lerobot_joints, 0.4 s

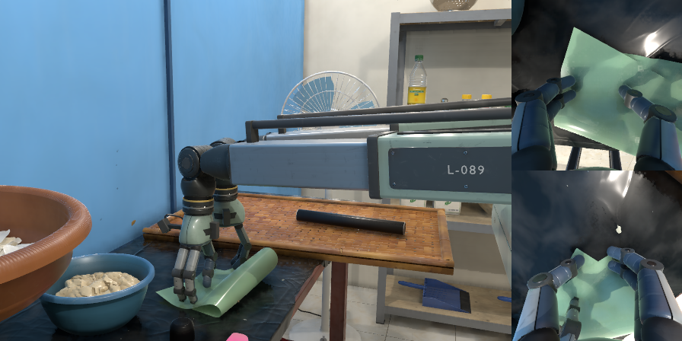R joints -5 85 219 -2 -84 153, 688 -122 18, 2 -4 -100, -85 -53 0, 33, tips 0 -26 146, 12 23 147, -12 24 147. L joints -15 85 234 -3 -86 106, 680 21 19, 0 6 -100, 1 -100 -6, 62, tips 0 41 145, 12 -39 146, -12 -39 147. Torso joints 563. Camera 256 807 415, 35 -92 -18, -93 -36 0
{"right_j1.pos": -5.2, "right_j2.pos": 84.6, "right_j3.pos": 218.7, "right_j4.pos": -2.4, "right_j5.pos": -83.5, "right_j6.pos": 153.2, "right_grip.pos": 26, "right_thumb_x.pos": 0.0, "right_thumb_y.pos": -26.5, "right_thumb_z.pos": 145.7, "right_index_x.pos": 11.5, "right_index_y.pos": 22.9, "right_index_z.pos": 147.0, "right_middle_x.pos": -11.5, "right_middle_y.pos": 24.1, "right_middle_z.pos": 146.9, "left_j1.pos": -14.6, "left_j2.pos": 84.8, "left_j3.pos": 234.2, "left_j4.pos": -3.5, "left_j5.pos": -85.8, "left_j6.pos": 105.6, "left_grip.pos": 49, "left_thumb_x.pos": 0.0, "left_thumb_y.pos": 40.9, "left_thumb_z.pos": 145.5, "left_index_x.pos": 11.5, "left_index_y.pos": -38.6, "left_index_z.pos": 146.2, "left_middle_x.pos": -11.5, "left_middle_y.pos": -38.7, "left_middle_z.pos": 146.6, "t1.pos": 562.9}

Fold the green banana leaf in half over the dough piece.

{"right_j1.pos": -3.6, "right_j2.pos": 85.4, "right_j3.pos": 193.2, "right_j4.pos": 2.5, "right_j5.pos": -80.1, "right_j6.pos": 150.7, "right_grip.pos": 7, "right_thumb_x.pos": 0.0, "right_thumb_y.pos": -8.5, "right_thumb_z.pos": 140.2, "right_index_x.pos": 11.5, "right_index_y.pos": 9.5, "right_index_z.pos": 142.8, "right_middle_x.pos": -11.5, "right_middle_y.pos": 10.6, "right_middle_z.pos": 143.1, "left_j1.pos": -14.6, "left_j2.pos": 84.7, "left_j3.pos": 234.5, "left_j4.pos": -3.6, "left_j5.pos": -85.8, "left_j6.pos": 105.7, "left_grip.pos": 50, "left_thumb_x.pos": 0.0, "left_thumb_y.pos": 40.9, "left_thumb_z.pos": 145.2, "left_index_x.pos": 11.5, "left_index_y.pos": -38.6, "left_index_z.pos": 146.1, "left_middle_x.pos": -11.5, "left_middle_y.pos": -39.2, "left_middle_z.pos": 146.6, "t1.pos": 562.7}
